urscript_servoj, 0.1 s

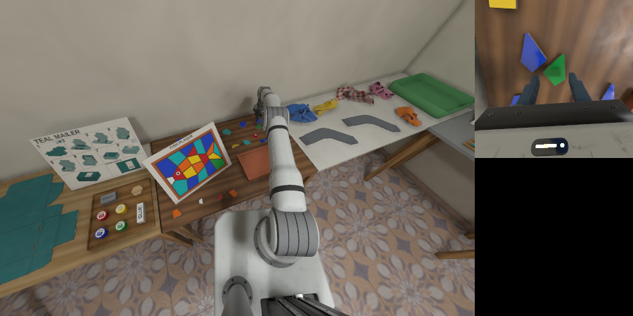R joints 6 82 32 0 66 52, 811 -75 48, 0 0 -100, -84 -54 0, 50. Torso joints 601. Base. Camera -5 145 820, 56 -4 -83, -8 -100 0
servoj([0.0998, 1.4337, 0.5574, -0.0003, 1.1483, 0.8995])
rq_move(138)
set_torso([0.601])
set_base([0.000, 0.000, 0.0000])

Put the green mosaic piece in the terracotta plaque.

servoj([0.0985, 1.4685, 0.5347, -0.0002, 1.1363, 0.9020])
set_base([0.000, 0.000, -0.0002])
